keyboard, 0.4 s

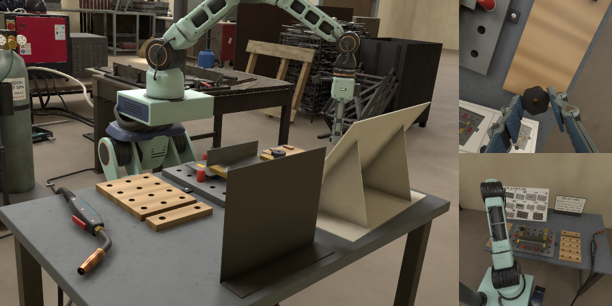R 356 372 1402, 1 100 -1, 18 0 98, 40. Base. Camera 488, 2 31 95, 100 -7 0

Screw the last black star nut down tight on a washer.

> a77 r13 s50 q34 x10
